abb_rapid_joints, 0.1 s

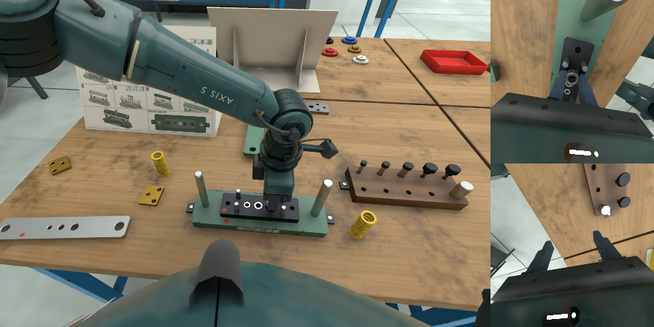R joints 106 106 -88 116 -86 108 -60, 270 -500 1042, 0 -1 -100, 95 -32 0, 76. L joints 111 -7 -120 92 -67 59 -13, 370 -88 920, 0 0 -100, -98 18 0, 25. Torso joints 400. Base. Head -5 48. Camera 108 -7 1327, 67 -6 -74, -9 -100 0
T_ROB_R: MoveAbsJ [106.2,106.0,-88.0,116.2,-86.5,107.9,-60.5], vmax, fine, tool0;
T_ROB_R: g_MoveTo 76.3;
T_ROB_L: MoveAbsJ [110.9,-7.4,-119.5,91.8,-66.9,59.4,-13.0], vmax, fine, tool0;
T_ROB_L: g_MoveTo 24.7;
Set_torso [400.3];
Set_base [0.0,0.0,0.0];
Set_head [-5.0,47.9];

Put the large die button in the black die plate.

T_ROB_L: MoveAbsJ [110.3,-7.7,-120.0,91.6,-67.4,58.8,-12.8], vmax, fine, tool0;
T_ROB_L: g_MoveTo 0.0;
Set_base [-0.1,0.2,0.0];
